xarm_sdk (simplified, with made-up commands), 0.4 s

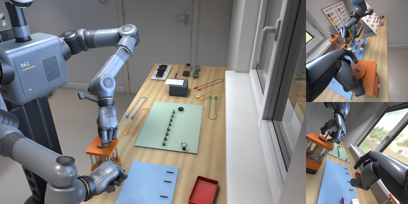R 694 -183 177, 4 50 -87, 8 86 50, 18, tips 17 23 123, 26 70 125, 6 44 75, -13 40 67. L 518 -58 179, -13 -17 -98, -86 51 3, 33, tips 17 -12 111, 27 -80 112, 6 -44 75, -13 -40 67. Base. Camera 1133 -595 797, -50 71 -49, 83 56 -3
right.set_servo_cartesian([694.1, -183.2, 177.3, 150.2, -0.4, 174.7])
right.set_gripper_position(159)
right.move_thumb(17.1, 22.5, 123.4)
right.move_index(25.6, 70.2, 124.8)
right.move_middle(5.6, 43.7, 75.0)
right.move_ring(-13.1, 40.1, 66.6)
left.set_servo_cartesian([518.5, -57.7, 179.2, 178.4, -12.1, -120.2])
left.set_gripper_position(293)
left.move_thumb(17.2, -12.3, 110.8)
left.move_index(27.0, -80.2, 112.0)
left.move_middle(5.6, -43.6, 74.8)
left.move_ring(-13.1, -40.0, 66.5)
base.move(0.0, 0.0, 0.0)

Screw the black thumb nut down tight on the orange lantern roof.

right.set_servo_cartesian([693.8, -182.8, 177.6, 150.2, -0.4, 174.7])
right.set_gripper_position(158)
right.move_thumb(17.1, 22.7, 123.4)
right.move_index(25.6, 70.4, 124.8)
right.move_middle(5.6, 43.7, 75.6)
right.move_ring(-13.1, 40.1, 67.1)
left.set_servo_cartesian([541.0, 15.4, 186.4, 178.7, -10.6, -120.2])
left.move_thumb(17.3, -12.4, 110.8)
left.move_index(27.5, -80.8, 112.2)
left.move_middle(5.6, -43.5, 74.8)
left.move_ring(-13.4, -40.7, 65.8)
base.move(0.0, 0.1, 0.0)
